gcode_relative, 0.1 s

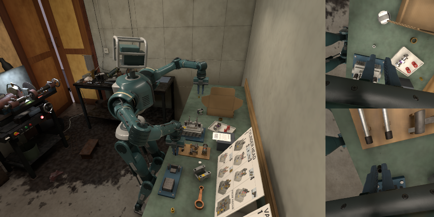R 352 -205 55, -1 1 -100, 100 -1 -1, 10. L 447 282 251, 0 -1 -100, 100 -1 0, 20. Base. Camera 552 -1034 882, -26 82 -51, 96 27 -6

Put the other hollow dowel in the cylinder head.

T1 G91 G1 X3.6 Y23.0 Z24.2 A0.0 B0.0 C0.0 S0.0
